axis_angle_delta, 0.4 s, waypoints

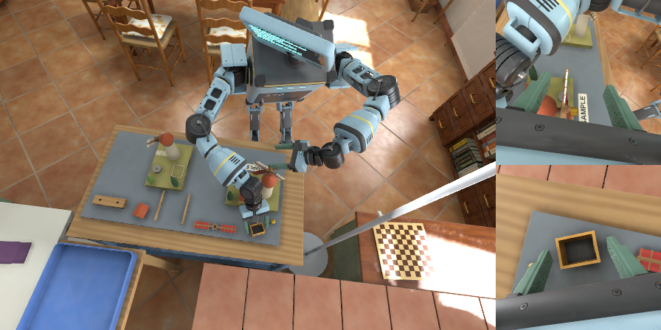R 714 -215 840, 52 9 -85, 18 -98 0, 76. L 504 -129 1066, -34 -80 -50, -92 40 0, 74. Base. Camera 925 -321 1862, -44 9 -89, 12 99 4

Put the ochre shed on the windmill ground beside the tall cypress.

right position: 0.8 0.3 -2.6; rotation: -0.10 -0.66 0.74 0.1
left position: 0.0 0.0 0.0; rotation: 0.92 -0.39 -0.04 0.9
base: 0.0 0.0 0.0
